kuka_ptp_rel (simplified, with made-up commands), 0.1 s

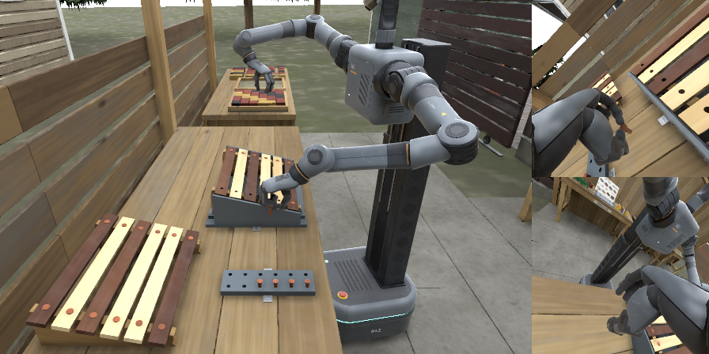R joints 101 98 -103 97 139 -104 -124, 418 -419 291, 0 1 -100, -77 64 1, 43, tips 17 17 124, 26 77 125, 6 76 125, -15 77 121. L joints -8 76 -18 120 35 -35 39, 530 352 117, 17 0 -99, -97 20 -17, 1, tips 17 -32 108, 25 -55 109, 6 -44 68, -13 -41 60. Torso joints 708. Base. Camera 692 1239 702, -15 -87 -47, -99 17 -1

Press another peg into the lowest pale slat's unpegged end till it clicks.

R: PTP_REL {A1 0.01, A2 0.06, A3 0.00, A4 0.05, A5 -0.01, A6 0.00, A7 -0.01}
L: PTP_REL {A1 -1.40, A2 0.15, A3 -0.12, A4 2.60, A5 -1.50, A6 0.92, A7 -1.09}
L: GRIP(0.0)
